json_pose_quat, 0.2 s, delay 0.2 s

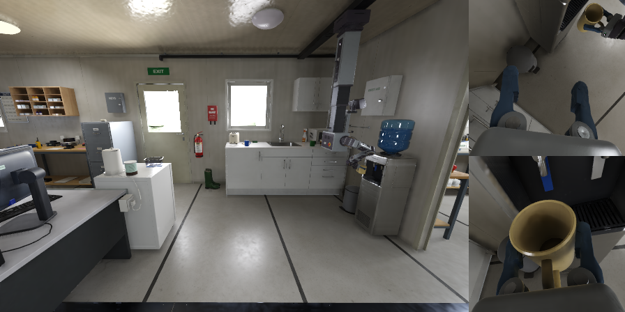R 368 -2 803, 92 11 -37, 12 -99 0, 71. L 347 298 1087, 34 -38 -86, -85 -51 -12, 72. Base. Camera -1058 -2037 1425, -6 97 -24, 100 6 0
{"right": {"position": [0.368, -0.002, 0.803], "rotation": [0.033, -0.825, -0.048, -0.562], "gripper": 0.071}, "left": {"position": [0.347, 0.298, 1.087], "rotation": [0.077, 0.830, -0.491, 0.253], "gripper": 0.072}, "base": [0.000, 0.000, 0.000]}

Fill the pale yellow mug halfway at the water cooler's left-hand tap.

{"right": {"position": [0.412, -0.006, 0.764], "rotation": [0.018, -0.829, -0.024, -0.559], "gripper": 0.062}}
